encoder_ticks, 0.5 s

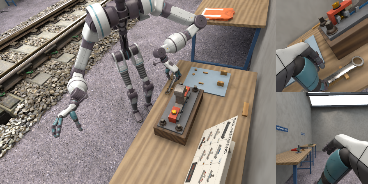R joints 3 35 22 115 -19 -47 90, 613 -670 274, 77 -22 -60, 21 -79 57, 119, tips 21 -14 152, 30 130 154, 6 130 155. L joints 57 55 -87 137 9 -102 116, 419 193 75, 1 -1 -100, -83 -56 0, 38, tips 21 -28 153, 30 -87 155, 6 -87 154. Torso joints 520. Base. Camera 1362 -418 1112, -67 20 -71, 44 88 -17
2080,2452,2303,3356,1834,1516,3069,119,21,-14,152,30,130,154,6,130,155,2692,2673,1057,3611,2145,891,3364,38,21,-28,153,30,-87,155,6,-87,154,520,0,0,2048

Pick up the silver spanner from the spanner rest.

2079,2452,2303,3356,1834,1517,3069,119,21,-14,152,30,130,154,6,130,155,2694,2651,1051,3597,2162,855,3398,38,22,-29,153,30,-87,155,6,-87,155,520,0,0,2048
